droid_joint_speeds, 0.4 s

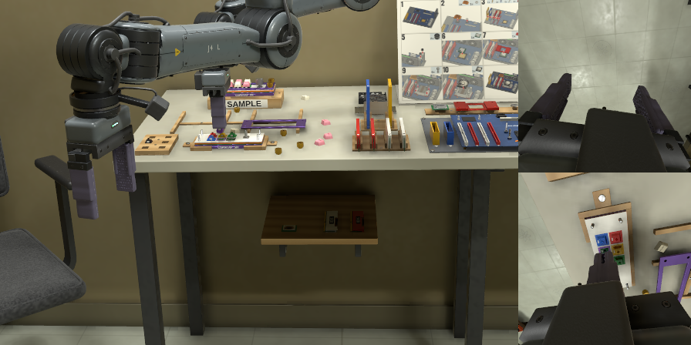R joints -3 8 -29 92 -50 -83 64, 309 -66 57, 0 0 -100, 27 -96 0, 3. L joints -1 2 70 101 5 -103 -75, 166 627 169, 0 0 -100, 0 -100 0, 94. Torso joints 583. Base. Camera -470 1595 616, 36 -87 -35, -93 -37 -5

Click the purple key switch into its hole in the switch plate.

[0.07, 0.07, -0.12, -0.10, 0.10, 0.12, 0.02, 1.00, 0.00, 0.00, 0.00, 0.00, 0.00, 0.00, 0.00, 0.00, 0.000, 0.000, 0.000, 0.000]
